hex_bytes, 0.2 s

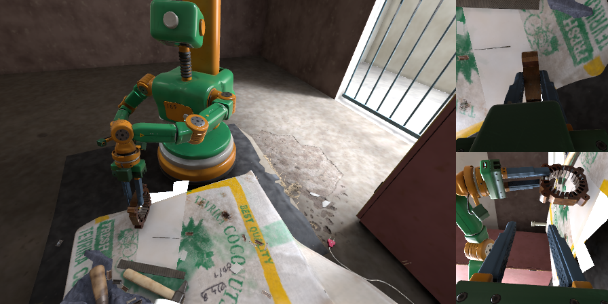R -308 525 560, 62 -1 -79, 1 100 -1, 46. L -259 545 385, 0 97 -25, -100 1 2, 22. Camera 661, 3 65 76, 100 -5 0

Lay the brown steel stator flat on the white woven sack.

8008008008008008006BC7E780D85C800800800FEB
